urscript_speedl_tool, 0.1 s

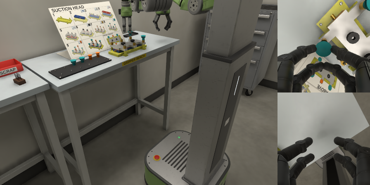R 154 303 1372, 0 100 0, 98 0 18, 40, tips 19 -28 147, 18 28 147, -18 28 146, -18 -28 147. L -80 299 1300, 0 100 0, 2 0 -100, 25, tips 18 20 147, 18 -21 147, -18 -5 142, -18 6 142. Base. Camera 1258, -1 51 86, 100 2 0

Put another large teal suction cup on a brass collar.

speedl(in_tool([0.000, 0.000, 0.000, 0.00, 0.00, 0.00]), a=5) # right
rq_move(174) # right
set_thumb([0.000, 0.000, 0.000]) # right
set_index([0.000, 0.000, 0.000]) # right
set_middle([0.000, 0.000, 0.000]) # right
set_ring([0.000, 0.000, 0.000]) # right
speedl(in_tool([0.001, 0.001, 0.020, 0.00, 0.00, 0.00]), a=5) # left
rq_move(236) # left
set_thumb([0.000, 0.000, 0.000]) # left
set_index([0.000, -0.010, 0.000]) # left
set_middle([0.000, -0.010, 0.001]) # left
set_ring([0.000, 0.010, 0.001]) # left
set_base([0.000, 0.000, 0.00])
